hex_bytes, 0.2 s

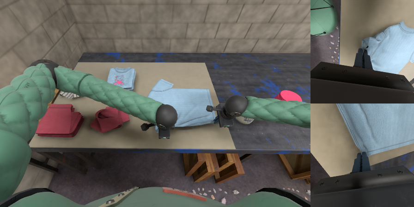R 334 649 383, 0 97 22, 1 -22 97, 3. L 38 622 315, 1 97 23, 1 -23 97, 3. Base. Head 0 52. Camera 1518, 0 79 62, 100 0 0

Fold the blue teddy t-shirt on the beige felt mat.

7F58427D382A800806F2D7FE8BC7828357EF872F29800800800800800
